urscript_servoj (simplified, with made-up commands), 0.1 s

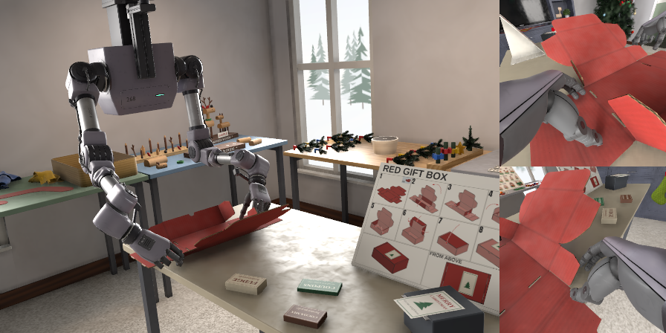R joints 36 12 45 56 -72 -24, 583 -229 786, -31 55 -77, 93 33 -13, 45, tips 15 17 125, 23 77 125, 5 77 125, -11 40 66, -27 38 60. L joints 3 -1 93 35 -62 -14, 488 134 779, -6 -47 -88, -96 25 -7, 82, tips 18 4 124, 25 -92 126, 5 -93 125, -11 -40 62, -27 -38 56. Torso joints 493. Base. Camera 1822 -835 1366, -78 58 -23, 61 79 -9
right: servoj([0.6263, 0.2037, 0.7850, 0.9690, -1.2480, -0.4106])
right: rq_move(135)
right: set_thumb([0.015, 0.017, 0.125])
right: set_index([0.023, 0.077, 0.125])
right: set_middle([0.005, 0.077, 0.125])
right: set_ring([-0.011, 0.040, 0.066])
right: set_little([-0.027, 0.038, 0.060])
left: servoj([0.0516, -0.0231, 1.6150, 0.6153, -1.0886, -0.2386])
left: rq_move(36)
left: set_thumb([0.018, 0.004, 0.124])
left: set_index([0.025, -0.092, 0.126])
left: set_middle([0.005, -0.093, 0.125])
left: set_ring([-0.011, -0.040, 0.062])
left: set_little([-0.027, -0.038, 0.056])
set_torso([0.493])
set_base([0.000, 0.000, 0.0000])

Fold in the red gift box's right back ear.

right: servoj([0.4706, 0.2028, 1.0774, 0.9863, -1.2973, -0.2283])
right: set_thumb([0.015, 0.016, 0.124])
right: set_little([-0.027, 0.038, 0.059])
left: servoj([0.0410, -0.0282, 1.6019, 0.6181, -1.0707, -0.2509])
left: rq_move(78)
left: set_thumb([0.015, -0.005, 0.125])
left: set_middle([0.005, -0.092, 0.126])
left: set_ring([-0.012, -0.040, 0.063])
left: set_little([-0.027, -0.038, 0.057])
